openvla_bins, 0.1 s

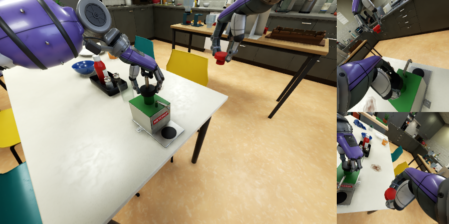R 153 -165 358, 0 73 68, -34 -64 69, 34, tips 15 22 124, 23 70 125, 7 71 125, -10 43 56. L -72 -78 436, 0 73 68, -98 14 -16, 44, tips 16 -18 124, 24 -77 125, 6 -77 125, -10 -42 56. Base. Head 0 43. Camera 400, 0 -73 -68

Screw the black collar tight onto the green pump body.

128 128 128 128 128 128 50 128 128 128 128 128 128 128 128 128 128 128 128 128 128 128 129 154 153 77 128 133 130 128 125 129 128 126 129 128 127 128 128 128 128 128 128
